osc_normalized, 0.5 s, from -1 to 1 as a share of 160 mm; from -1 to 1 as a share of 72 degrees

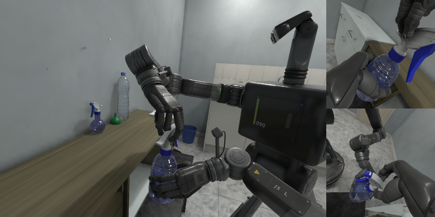R 503 -56 210, -1 0 -100, -34 94 0, 30, tips 15 24 124, 24 70 125, 6 69 125, -10 40 66, -21 39 60. L 506 -64 77, 44 -81 -38, -88 -48 0, 66, tips 16 -7 124, 20 -87 125, 3 -89 125, -13 -92 122, -28 -90 109. Camera 711 301 385, -46 -86 -24, -89 45 7

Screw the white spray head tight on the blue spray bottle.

[0.000, 0.000, 0.000, 0.001, 0.001, -0.007, 0.56, 0.000, 0.031, -0.002, 0.000, -0.016, 0.000, 0.000, -0.025, 0.000, 0.000, 0.000, 0.000, 0.000, 0.000, 0.000, 0.000, 0.000, 0.000, 0.000, 0.000, 0.000, -0.07, 0.000, 0.000, 0.000, 0.000, 0.000, 0.000, 0.000, 0.000, 0.000, 0.000, 0.000, 0.000, 0.000, 0.000, 0.000]
